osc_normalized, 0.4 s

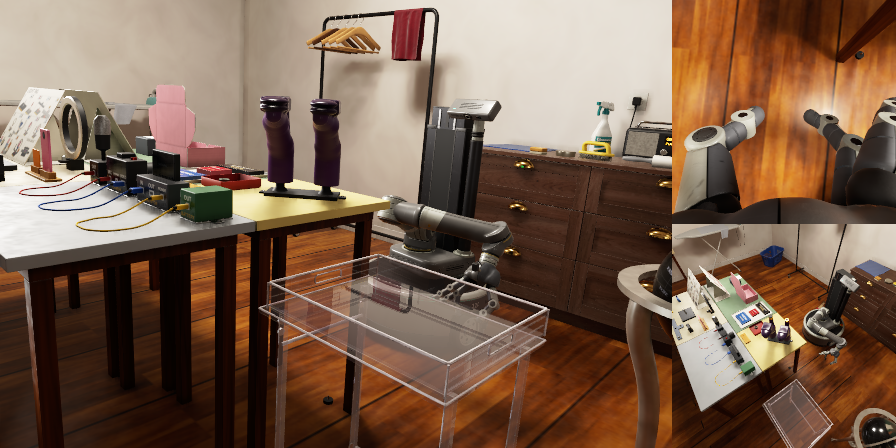R 386 564 356, 49 11 -87, 21 -98 0, 53, tips 0 -39 175, 30 123 158, 0 38 178, -30 125 157. Base. Camera 1716 1571 1017, -59 -77 -23, -80 59 6

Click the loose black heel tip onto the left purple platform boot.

[0.001, 0.001, -0.173, 0.000, 0.000, 0.000, 0.29, 0.000, 0.000, 0.000, 0.000, 0.000, 0.000, 0.000, 0.000, 0.000, 0.000, 0.000, 0.000, 0.000, 0.000, 0.000]
